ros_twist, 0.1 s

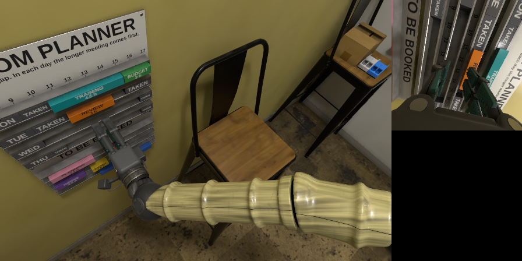R 960 148 1069, 95 33 1, -1 0 100, 40. Base. Camera 574 82 1633, 48 -26 -84, -32 -94 11

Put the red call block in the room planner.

twist: {linear: {x: 0.001, y: -0.013, z: -0.225}, angular: {x: 0.04, y: 0.10, z: 0.01}}
gripper: {position: 0.040}
cmd_vel: {linear: {x: 0.000, y: 0.000}, angular: {z: 0.00}}
